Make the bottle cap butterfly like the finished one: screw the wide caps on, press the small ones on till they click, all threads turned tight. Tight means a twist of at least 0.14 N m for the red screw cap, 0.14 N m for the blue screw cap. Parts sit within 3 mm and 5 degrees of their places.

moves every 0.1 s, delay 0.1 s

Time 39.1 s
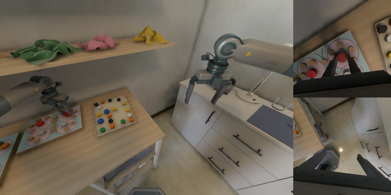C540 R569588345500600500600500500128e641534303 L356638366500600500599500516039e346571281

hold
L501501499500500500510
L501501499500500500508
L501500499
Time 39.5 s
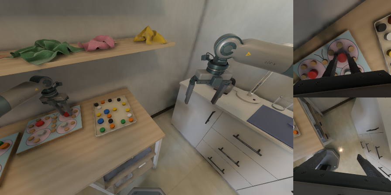C540 R569588345500600500600500500128e641534303 L356638366500600500599500514047e346571281

hold
L501497499500499500500
L501496499500492500500
L500495498500482500500e500495501
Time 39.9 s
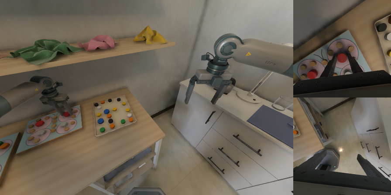C540 R569587345500600500600500500128e641534303 L356638366500600500599500514047e346571281

L500496498500464500500e500497500
L500497498500449500500
L501498499500438500500
L501499499500434500500
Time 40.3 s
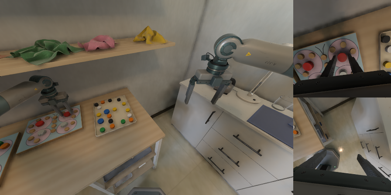C540 R569588345500600500600500500128e641534303 L356637366500600500588500548047e346570281

L501499499500433500500
L501499499500433500500
L501498499500433500500
L501499499500433500500
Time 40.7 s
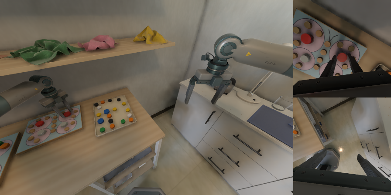C540 R569588345500600500600500500128e641534303 L356637366500600499528501596047e346571281

L500499500500433500500
L500499500500433501500
L500498499500433501500
L501498499500433501500
